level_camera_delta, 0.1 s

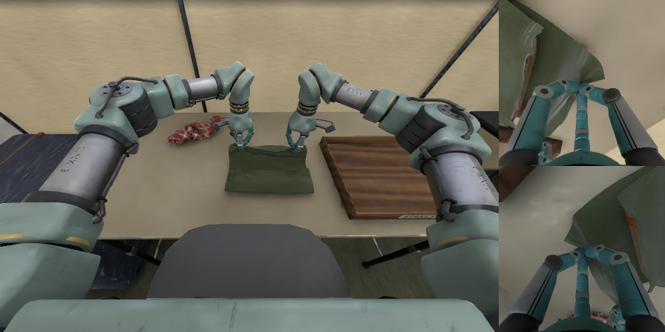R 179 444 472, 0 100 0, -88 0 -48, 0, tips 0 -4 148, 11 7 147, -6 5 148. L -32 442 479, 0 100 0, -85 0 52, 1, tips 0 3 146, 11 -8 146, -9 -5 145. Base. Head 0 50. Camera 528, 0 77 64, 100 0 0

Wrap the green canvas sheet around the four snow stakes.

R499472454499500500503t500515492i485491491m517488489 L498472454499500500499t500490494i488508493m510506494 B500500500
